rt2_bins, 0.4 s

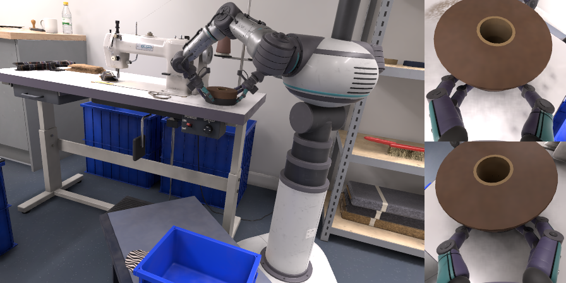R 361 77 447, 11 67 -73, 99 -17 -1, 62, tips 0 -35 96, 8 46 94, -8 31 97. L 372 178 449, -5 -68 -73, -100 7 0, 62, tips 0 34 96, 8 -46 94, -8 -32 97. Camera -613 676 673, 83 -45 -34, -44 -89 9

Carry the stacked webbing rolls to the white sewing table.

0 128 128 126 128 128 128 109 128 127 128 128 128 128 128 128 128 127 128 126 128 128 128 110 128 129 128 128 127 128 128 127 128
